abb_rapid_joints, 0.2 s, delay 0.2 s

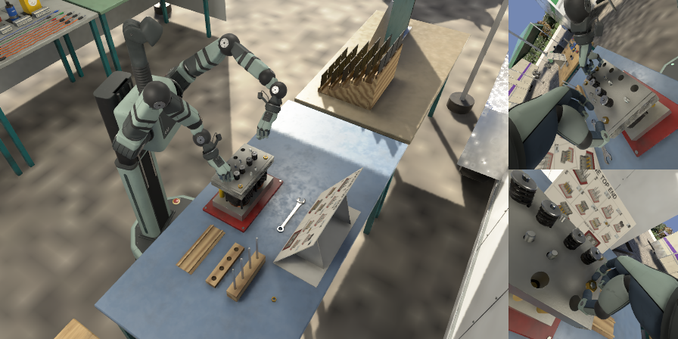R joints 151 0 38 135 47 3 48, 419 -133 199, -1 0 -100, 91 -41 -1, 11, tips 14 23 91, 15 56 92, 6 37 62, -8 33 56. L joints 132 18 35 79 0 -62 -89, 522 70 281, 0 0 -100, 21 98 0, 15, tips 14 -20 91, 14 -58 91, 5 -37 63, -8 -34 55. Torso joints 722. Base. Camera 885 -1115 1428, -22 64 -74, 95 31 -1
T_ROB_R: MoveAbsJ [151.4,0.1,38.3,135.0,46.8,2.9,47.6], vmax, fine, tool0;
T_ROB_R: g_MoveTo 11.4;
T_ROB_R: Set_thumb [13.9,22.7,90.8];
T_ROB_R: Set_index [14.8,56.4,91.6];
T_ROB_R: Set_middle [5.6,36.9,62.2];
T_ROB_R: Set_ring [-8.2,33.4,55.6];
T_ROB_L: MoveAbsJ [131.5,18.3,35.2,79.2,0.0,-61.6,-88.9], vmax, fine, tool0;
T_ROB_L: g_MoveTo 14.6;
T_ROB_L: Set_thumb [14.1,-20.3,90.7];
T_ROB_L: Set_index [14.1,-58.5,91.5];
T_ROB_L: Set_middle [5.2,-36.5,62.5];
T_ROB_L: Set_ring [-8.3,-34.0,55.2];
Set_torso [722.0];
Set_base [0.0,0.0,0.0];

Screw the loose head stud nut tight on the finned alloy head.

T_ROB_R: MoveAbsJ [151.8,4.7,36.3,137.4,43.2,9.4,36.1], vmax, fine, tool0;
T_ROB_R: g_MoveTo 4.4;
T_ROB_R: Set_thumb [14.8,26.1,90.4];
T_ROB_R: Set_index [14.8,50.5,91.6];
T_ROB_R: Set_middle [5.6,37.0,62.2];
T_ROB_R: Set_ring [-8.2,33.4,55.7];
T_ROB_L: MoveAbsJ [131.5,18.3,35.2,79.1,0.0,-61.6,-88.9], vmax, fine, tool0;
T_ROB_L: g_MoveTo 14.4;
T_ROB_L: Set_thumb [13.6,-20.2,89.9];
T_ROB_L: Set_index [14.1,-58.5,92.1];
T_ROB_L: Set_middle [5.2,-36.6,62.7];
T_ROB_L: Set_ring [-8.3,-34.0,54.6];
Set_base [0.0,0.1,0.0];
